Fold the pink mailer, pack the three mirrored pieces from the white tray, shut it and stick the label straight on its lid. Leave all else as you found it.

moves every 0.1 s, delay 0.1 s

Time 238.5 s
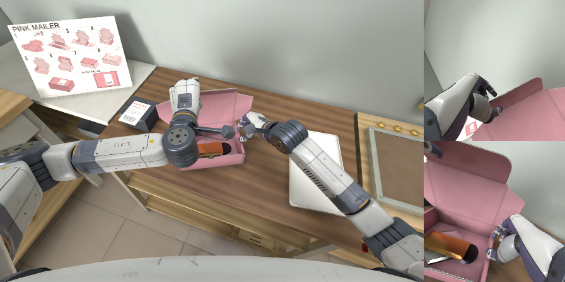C555 R527642360459590515496482598017t513523625i515566625m506544574r490540566l479539560e600619266 L491600364507563577508576436014t515473624i515433625m506456573r490460566l478461560e406594300 E500555

R511473504499503504500t502505500 L484486484493499490500
R520476509496506508500t503506499 L467489487486498482500e469492483
R525477513495508509500 L457495493483497478500e459488476
R525479514495508509500 L454502499483497478500e456486470
R524479515495507510500 L454510507483497478500e458485466
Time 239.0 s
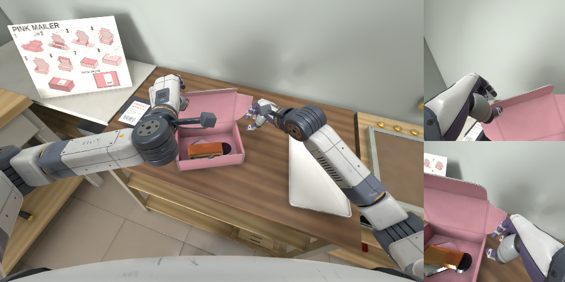C555 R535627364451586515506486599013t515527624i515566625m506544574r490540566l479539560e605615269 L478594357523573564529557423014t515473624i515433625m507456574r490460566l478461560e390590290 E500555

R523479517495507510500 L456516512483497478500e462483465
R518479520495508510500 L459523517482496478500
R510481521495508511500 L463529519482496478500
R498486521495508512500 L469535519483496477500
R489490518495508512500 L476536516484497479500
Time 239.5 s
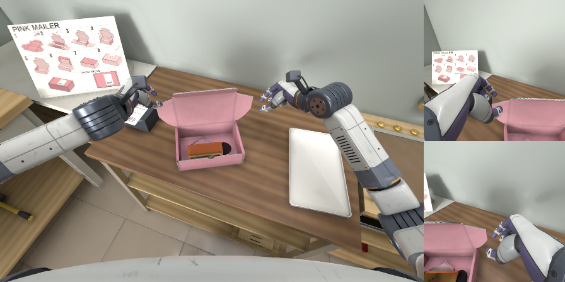C555 R544617373438577515520497598013t515527624i515566625m506544574r490540566l479539560e605612274 L459604363549576543548519414014t515473624i515433625m507456574r490460566l478461560e377584277 E500555

R489495511497505508500 L486524509490498487500
L495508503
hold
hold
hold
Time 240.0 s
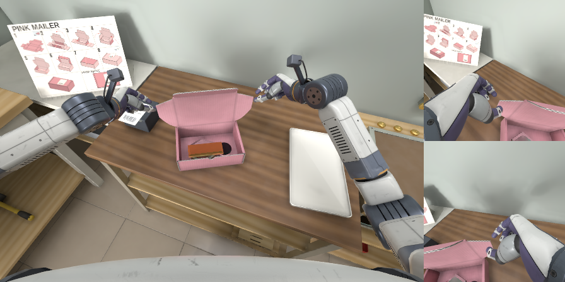C555 R540614378431570516527504596013t515527624i515566625m506544574r490540566l479539560e600613278 L453614367562570534552496415014t515473624i515433625m507456574r490460566l478461560e375583272 E500555

L500501500
R500501500 L500501499499500500500
R500501500 L501501498
hold
hold
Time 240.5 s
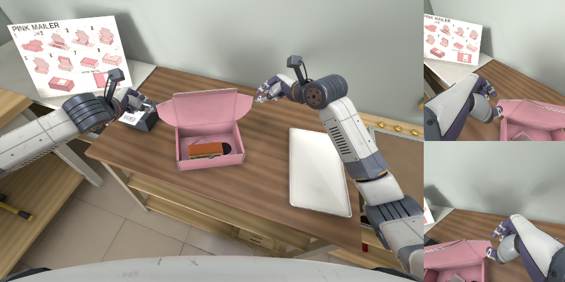C555 R540614378431571516527504596013t515527624i515566625m506544574r490540566l479539560e600613277 L453614367562571534552495415014t515473624i515433625m507456574r490460566l478461560e375583272 E500555

hold
R495506500502500500500 L505506501502499500500
R490512501504500500500 L511511502504498501500
R489514502 L513513503503499501500e509512506
R490510503 L510511505
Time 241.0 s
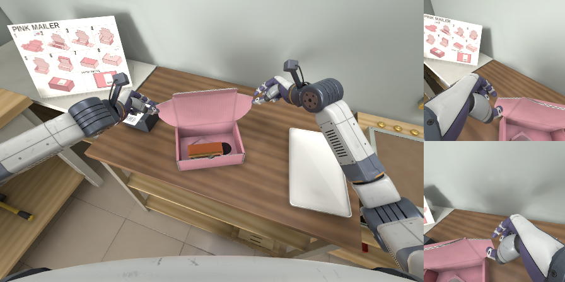C555 R538617378431570518527502596013t515527624i515566625m506544574r490540566l479539560e599615276 L455616367561570537553498415014t515473624i515433625m507456574r490460566l478461560e377587273 E500555

R492508502 L507508505
R494505501 L504506503
R497503500 L503503501
hold
hold
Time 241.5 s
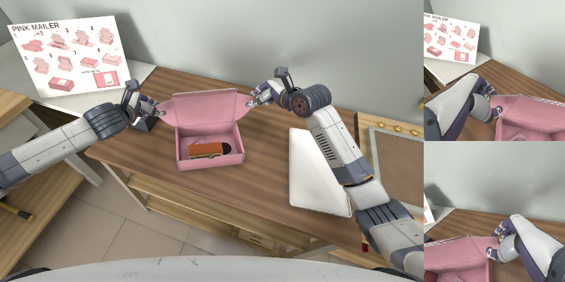C555 R534620379431570519527501596013t515527624i515566625m506544574r490540566l479539560e596616276 L459620369561570537553499415014t515473624i515433625m507456574r490460566l478461560e379590276 E500555

hold
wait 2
R500499500 L499499500
hold
L499499500
hold
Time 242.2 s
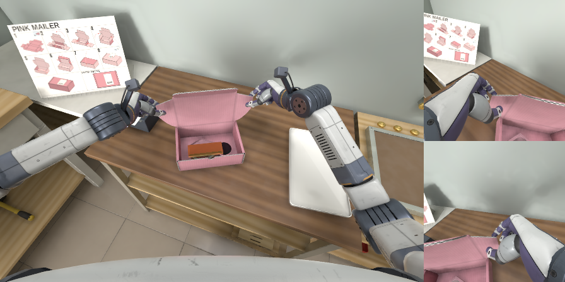C555 R534620379431570519527501596013t515527624i515566625m506544574r490540566l479539560e596616277 L458620369561570537553499415014t515473624i515433625m507456574r490460566l478461560e379589275 E500555

hold
Rt500503500i500495500 Lt500497500i500504500
hold
Rt500503500i500495500 Lt500497500
Rt500503500i500495500 Lt500497500i500504500
Rt500503500i501495500 Li500504500
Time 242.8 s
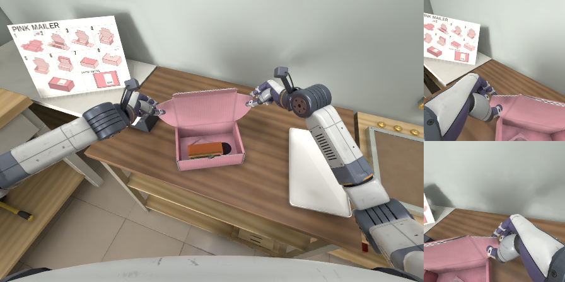C555 R534620379431570519527501596007t515530624i515561626m506544574r490540566l479539560e596616277 L458620369561570537553499415008t515470624i516437625m507456574r490460566l478461560e379589275 E500555

Rt500503500i501495500 Lt499497500i500504500
Rt500503500i501495500 Lt499497500i500504500
Rt500504500i500495500 Li501504500
Ri501494500 Lt500497500i500505500
Rt500504500 Lt500497500i500505500
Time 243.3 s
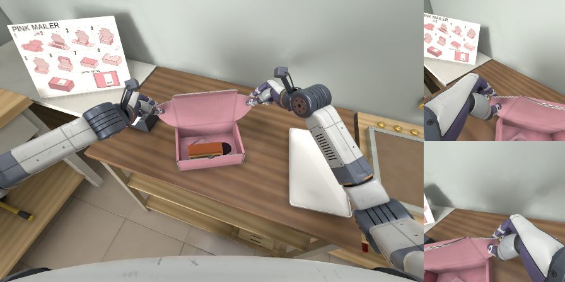C555 R534620379431570519527501596000t515535624i516555626m506544574r490540566l479539560e596616277 L458620369561570537553499415002t515466624i516442625m507456574r490460566l478461560e379589275 E500555

Rt500504500 Lt500497500i500505500
Rt500501500 Lt500497501i501505500
Rt500504499i500493498m500500499r500500499l500500499 Lt500497501i500501500
Rt501509496i502488495m500500497r500500497l501500498 Lt500496500
Rt501513495i502485494l501500497 Lt501496498i501506498
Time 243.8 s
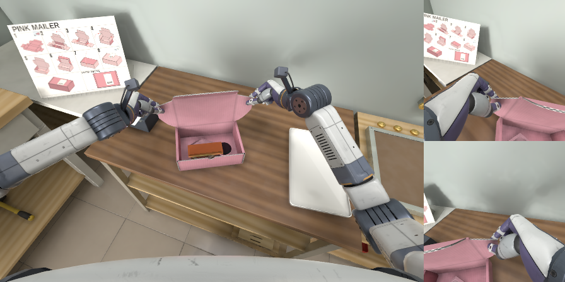C555 R534620379431570519527501596000t515536624i517551625m506544573r490540565l479539559e596616277 L458620369561570537553499415000t515462625i516446626m507456574r490460566l478461560e379589275 E500555

Rt502514495m500500497r500500497 Lt501492497i502512496m500500497r500500498l501500498
Rm500500497r500500497l501500497 Lt502487495i503517494r500500497
Rm500500497r500500497 Lm500500497l501499497
Rm500500497r500500497l500500498 Lt502486495m500500497r500500497
Rm500500497r500500497l500500498 Lm500500497r500500497l501500497
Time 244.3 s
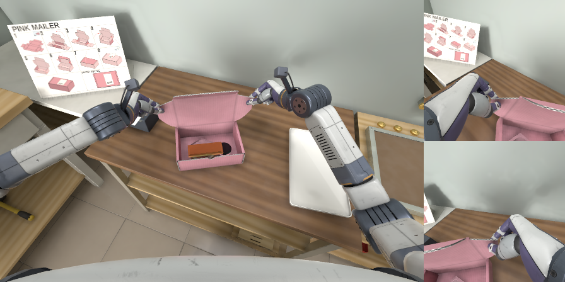C555 R534620379431570519527501596000t515537624i517550625m506544569r490540561l480539555e596616277 L458620369561570537553499415000t515462624i517449626m507456571r490460563l479460557e379589275 E500555

Lm500500497l500500498
Rm500500497r500501498l500501498 Lm500500497r500500497l500500498
Lm500500497l500500498
R500500499500501500500 L501500499500497500500
R500500498500508500500m500501498r499501498l500501499 L503501495501483500500m500500497r500499497l500499498
R500500495501516500500 L505500492502471501500
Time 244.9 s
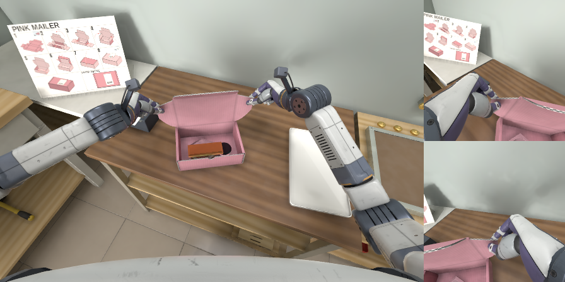C555 R534620379431570520529501596000t515537624i517550625m506544564r491541558l479540552e596617276 L458620369559570540557499418000t515462624i517449626m507456566r490460559l479460553e380590275 E500555

R499500493501521500500 L504500494502477500500e523522511
R498500492502523501500 L502500498501488500500t503485495m500499498r500499499l500499499e512509507
R497500492502523501500r500502499l500501499 L501500497501490500500
R496500491502521501500 L503500493502485500500
R496500488504519501500 L507500489504482500500t504485495r499498499
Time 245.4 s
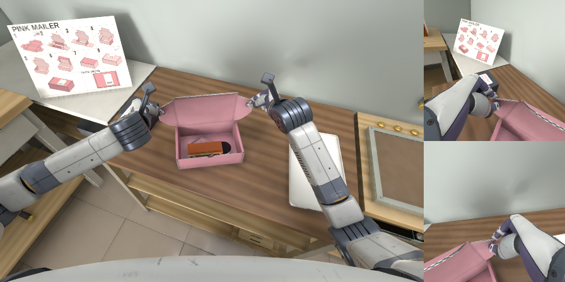C555 R534620376445568548565499576000t513537624i517550625m506545563r490543556l478541551e581627269 L459620366541568560583500444000t514462624i517449626m507455563r490458556l478459551e391601280 E500555

R495501486505517502500e474513483 L510500488505483500500
R492501485506516503500e481511483 L513501488507484499500
R489502485508514504500e488508484 L515501488509485498500
R486501485509512504500e492506486 L517501489510487498500e530522500
R485501487509510504500e495503491 L518501491510490499500e531524494
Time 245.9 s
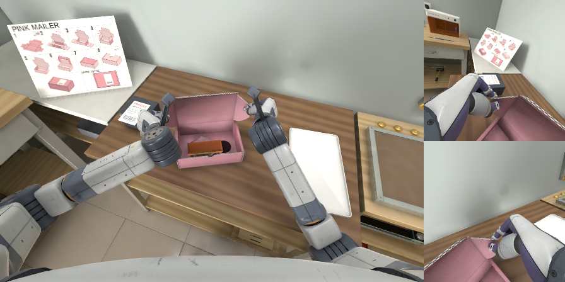C555 R532620370456560567582496557000t514538623i517551625m506545563r490543556l478542551e573631261 L464620361525560576594503467000t515461624i517448626m507455562r489457556l478458551e402610281 E500555

R483501489508507504500e498501496 L518501494509493499500e531523491
R483502492506505503500e500500500 L517501496507495499500e528520490
R485502495505503502500e499499503 L516501499505497499500e525515493
R486501498504502501500e499499505 L514501501504498500500e520511495
R490500499502501501500e501498506 L509500501e514508496
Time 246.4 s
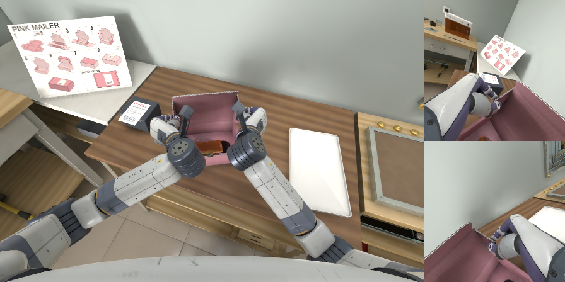C555 R525620366462549579588494546000t517538624i517551625m506545563r490543556l478542551e571632259 L471620359516549586598505479000t517462624i517448626m507455562r489457556l478458551e417620278 E500555

Re504498506 L505500500e508506495
Le504504496
hold
L502500500500501500500
Lt499486495
R497500499 L503501500
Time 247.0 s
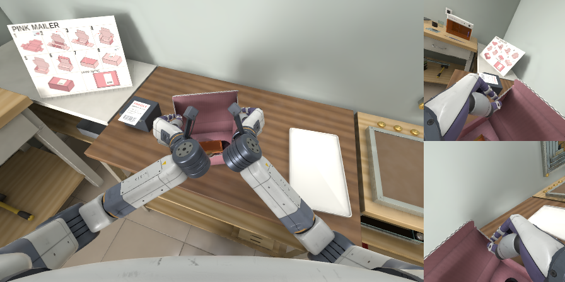C555 R524620366463548580589494545000t517537624i517551626m506545563r490543556l478542551e572631261 L472620359515548586598506480000t518462624i517447626m507455562r489457556l478458551e421623276 E500555

R498502496 L503502497
R498504492 L503504493e503506490
R499506488500498499500 L504506488500502501500e505510482
R499508485t499513495i503485494 L505508485e506512477
R500511484500498499500 L505511484500502501500e506512475
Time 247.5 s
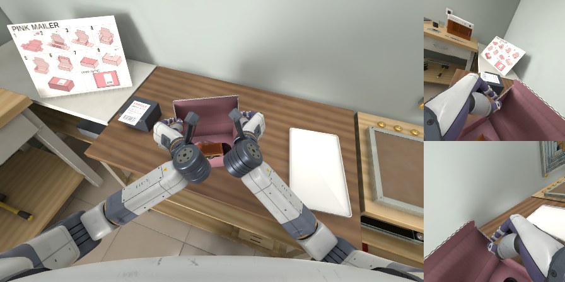C555 R524622362463548580589493545000t517537624i517552626m506545563r490543556l478542551e574632259 L473622356515548586598507479000t517462624i517447626m507455562r489457556l478458551e422625272 E500555

R500515482499497499500 L505515482499503501500t498486495
R499518482499497499500 L505519482
R499521484500497499500e512500484 L504522483499503501500
R499523486500498498500e512499486 L504524486498503502500
R499523489499498498500 L504524489
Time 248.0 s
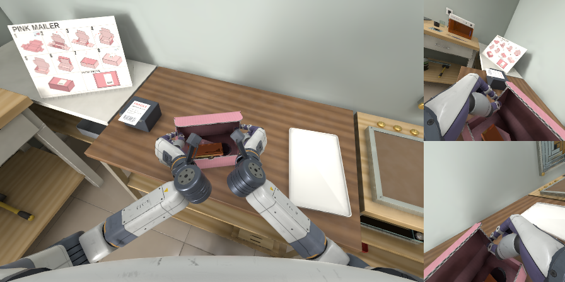C554 R525630354462548579588492547000t518536624i521552626m506545563r490543556l478542551e578633250 L474630347516548586597508477000t517462625i517447626m507455562r489457556l478458551e422629262 E500555

R498523492 L503523492499502501500
R498521494499497499500 L502522494499502501500
R497514497 L502514497
hold
R497503500499499499500 L502503501
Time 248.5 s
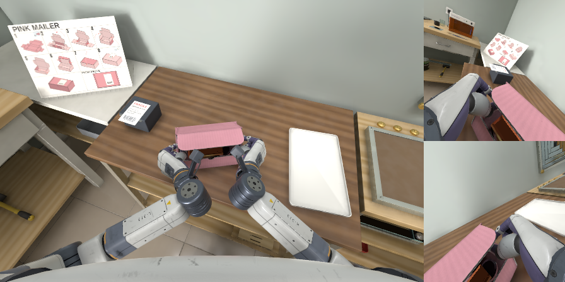C554 R526639350461549578587490549000t518536624i521552626m506545563r490543556l478542551e581632245 L475638343516549586597510476000t517462625i517447626m507455562r489457556l478458551e421630256 E500555

hold
Rt498511497i498487495
Rt499504499i499496499 Lt497486494i502517493
Rt500499500i501501500
Rt501496500i503503500
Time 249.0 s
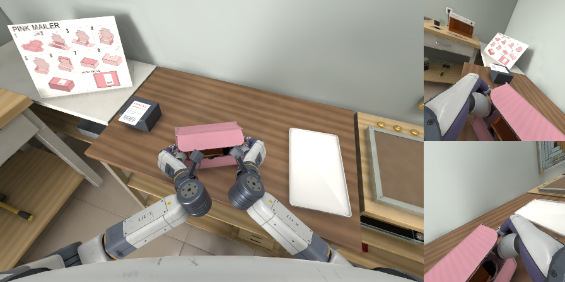C555 R525639350462549578587490549000t517536624i518553626m506545563r490543556l478542551e581633244 L475638343516549585597510476000t516462624i516448626m507455562r489457556l478458551e421631256 E500555

Rt500495500i502504500
Rt499483500i500520499m500499505r500498504l500499504
Rt498474500i499532497m500498507l500499503
Rt498466500i495547494m500498508r500498507l501498506
Rt498474500i494537496m500500506r500500504l500500503
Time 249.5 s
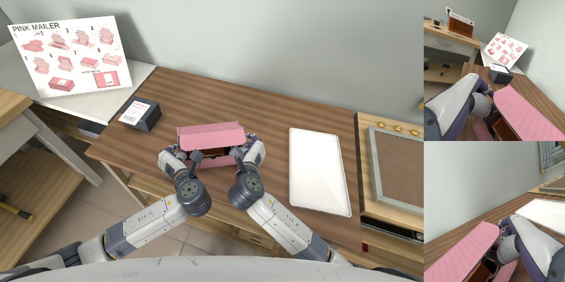C555 R525639350461550578586490550030t517515625i520578625m506543568r490541559l478540554e581632244 L475638343517549585597510476000t516462624i517448626m507455562r489457556l478458551e421631256 E500555

Rt499486499i496515500m500501504r500500503l500500503
Ri498497502r500500502l500500502
Ri500492503r500500502
Rm500500501r500500502
R502500498r500500502l501500501
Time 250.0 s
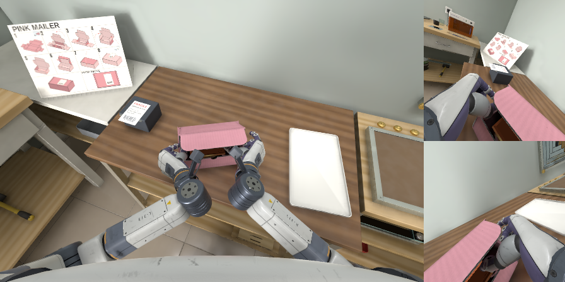C555 R525639350461550577586490550061t515496624i515599625m506544574r490541564l478540558e581632244 L475638343517549585597510476000t515462624i517448626m507455562r489457556l478458551e421630256 E500555

R504500495
R506500490r500499501
R509500487l500499501
R515500487
R519500489500499500500e522492490
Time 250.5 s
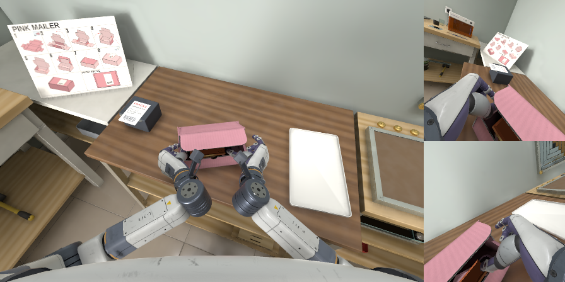C555 R528639345461550577586490550060t515495624i515598625m506544574r490540566l479539559e584632241 L475638343517549585596509476000t515462624i517448626m507455562r489457556l478458551e421631256 E500555

R517493494498495495500e528489499
R512485498497490490500e529487509
R509481501496488488500e530485514
R507482501495487488500
R505481501496487488500
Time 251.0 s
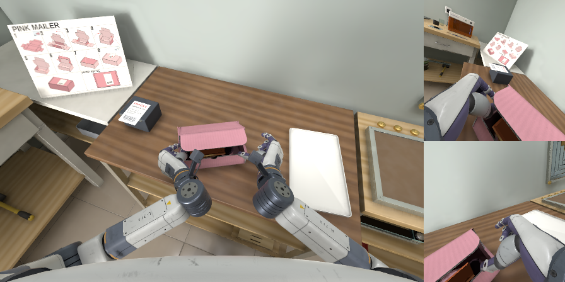C555 R535633343458559569576481562060t515495624i515598625m506544574r490540566l478539560e598626241 L475638343517550585596510475000t515462624i517448626m507455562r489457556l478458551e421631256 E500555

R504482501496487488500
R503483502496487488500
R502483502496487488500
R501483501496487487500
R499484501496487488500
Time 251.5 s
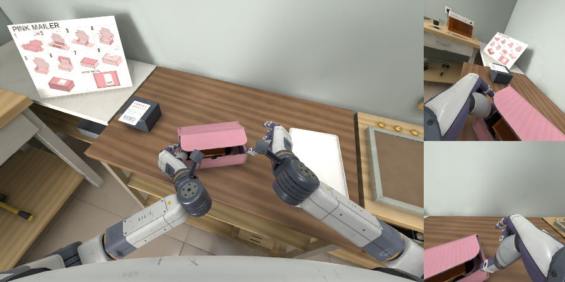C555 R537623342459575552551471581060t515495624i515598625m506544574r490540566l478539560e612614253 L475639343517550585596510475000t515462624i517448626m507455562r489457556l478458551e421630256 E500555

R496484502496487488500
R493485503496487488500e509482527
R490486503496487488500
R488487503496487488500
R483488503496487488500
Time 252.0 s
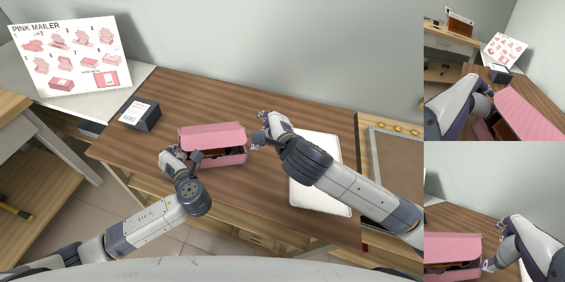C555 R534617343466586539526469591060t515495624i515598625m506544574r490540566l478539560e616607264 L475639343517550585596510475000t515462624i517448626m507455562r489457556l478458551e421630256 E500555

R479489504496487488500
R474491505496487488500
R469493504497487488500
R464496504497487488500
R461498504498488489500e467496536
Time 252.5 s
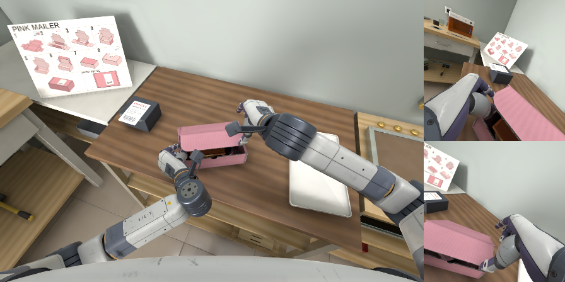C555 R518612344480595525493473596060t515495624i515598625m506544574r490540566l478539560e604604285 L475639343517550585596510475000t515462624i517448626m507455562r489457556l478458551e421631256 E500555

R460500504498489490500
R460502504499491491500
R460504504499492492500
R463506503499492493500
R477510502499495496500
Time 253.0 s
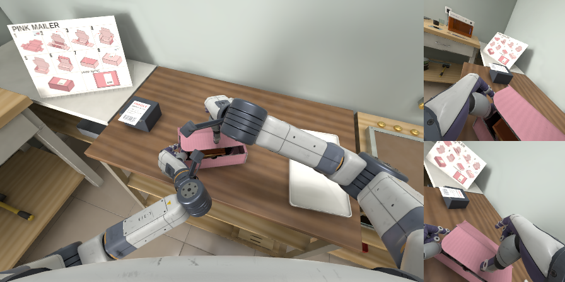C555 R498614346492598520472479594060t515495624i515598625m506544574r490540566l478539560e585603299 L475638343517550585596510475000t515462624i517448626m507455562r489457556l478458551e421631256 E500555

R492514502
R501516501500500500500
R502514500e505502496
R501509500
hold
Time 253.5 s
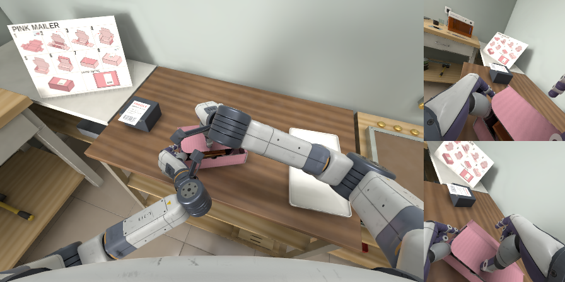C555 R496620346494598519470480593060t515496624i515598625m506544574r490540566l478539560e584604299 L475639343517550585596510475000t515463624i517449626m507455562r489457556l478458551e421631256 E500555

hold
Rt500499500
Lt498488496i502511496
Lt499496499i500504499
Lt500501500i500499500
Rt499499500 Lt500503500i500497500
Lt500505500i499495500
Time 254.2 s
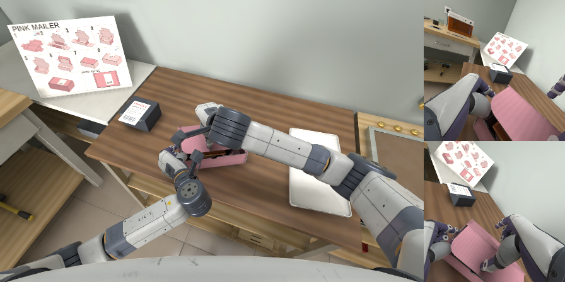C555 R496620346494598519471479593061t515495624i515598625m506544574r490540566l478539560e584604298 L475639343517550585596510475000t515465625i517448626m507455562r489457556l478458551e421630256 E500555

Lt500510499i498481500m500501505r500502504l500501502
Li498478499m500501506r500501503l501502505
Lt500503500i498484499r500502507l500501504
Rt500501500 Li500499499r500501504
Li501506500m500502504r500500504l501501503
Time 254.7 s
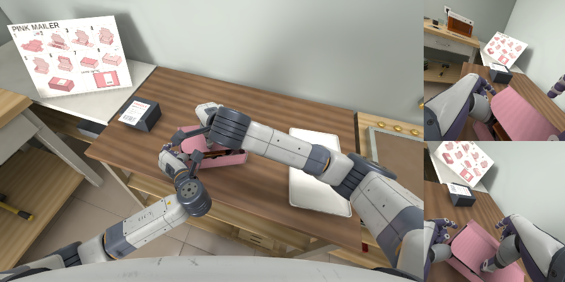C555 R496620346494598519471480593061t515495624i515598625m506544574r490540566l478539560e584604298 L475639343517550585596510475016t515473624i514428626m507456568r490459561l478460555e421630256 E500555

Li501507500r500500502l501501503
Lt500499500m500501504r500500502l501501503
Lr500500502
L499500497
L498500493m500499501r500501501
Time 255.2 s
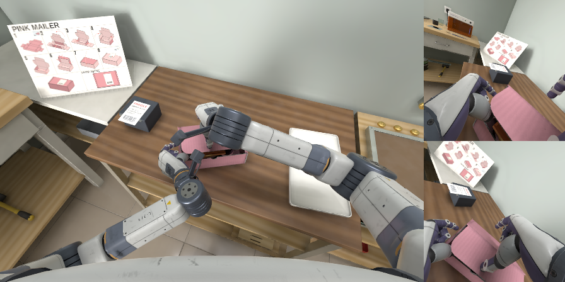C555 R496620346494598519471480593061t515495624i515598625m506544574r490540566l478539560e584604298 L475639343517550585596510475010t515471624i515435626m507458573r490459565l478461559e421630256 E500555

L497500489
L495500485m499499501
L490500483
L483500485499502500500e484497478
L474494498496510501500
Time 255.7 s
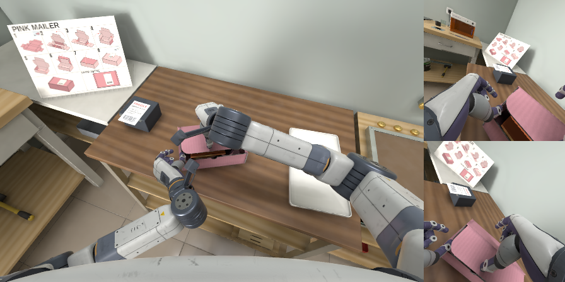C555 R496620346493598519471480593061t515495624i515598625m506544574r490540566l478539560e584604298 L472639336517550585596510474010t515471624i515435626m506457574r490460566l479461559e417630251 E500555

L469487513493519501500
L475480532493524502500
L486478545494525502500e455463531
L497480553495524503500e469466539
L505483556495523503500e481470542
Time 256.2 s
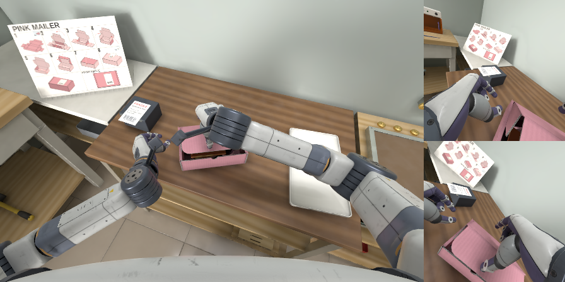C555 R496620346494598519471480593061t514495624i515598625m506544574r490540566l478539560e585604298 L462630352546560565577508437010t515471624i515435626m506457574r490460566l479461559e392614258 E500555

Rt501501501 L510487557496523503500e491473543
L514491556497523504500e497474543
L519499553498524505500e505476544
L525506550498525506500
L530515542498525507500
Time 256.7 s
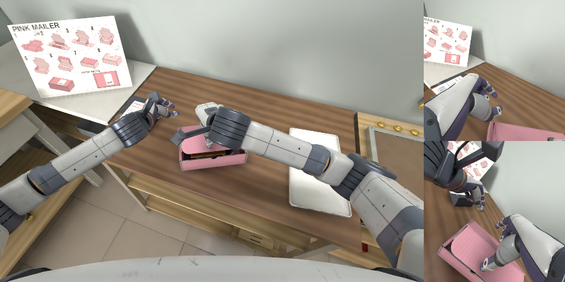C555 R496620346494598519471480593061t515495625i515598625m506544574r490540566l478539560e584604298 L470627377563567540547509412010t515471624i515435626m506457574r490460566l479461559e390603276 E500555

L534522534499526508500
L538530523499525508500
Rt501500499 L541535513499524508500
L542540502499522508500e532477537
L538538497499519507500e533478533
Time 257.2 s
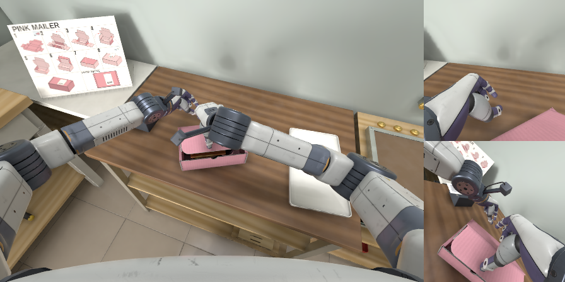C555 R496620346494598519471480593061t515495625i515598625m506544574r490540566l478539560e584604298 L489641388564576509502510400010t515471624i515435626m506457574r490460566l479461559e402592298 E500555

L522524497500512505500
hold
Rt499500500
L500500499
Rt499501500
